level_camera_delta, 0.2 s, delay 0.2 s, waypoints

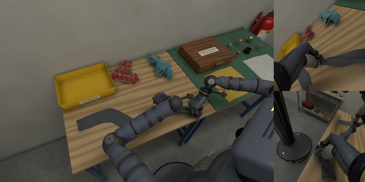R 356 856 432, 15 93 -33, -86 -4 -51, 0, tips 14 37 125, 23 49 125, 7 49 126, -10 43 56, -22 42 51. L 132 781 464, 0 100 2, 37 2 -93, 0, tips 14 -39 125, 23 -49 125, 4 -42 122, -10 -43 56, -22 -42 51. Base. Camera 875, -1 81 59, 100 1 0

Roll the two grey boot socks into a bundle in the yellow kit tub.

R508500490500500500500t503521492i498492497m498489494r500500500l501499501 L507501494500501501500t503477491i497510496m501505497r500500500l500500500 B500500500
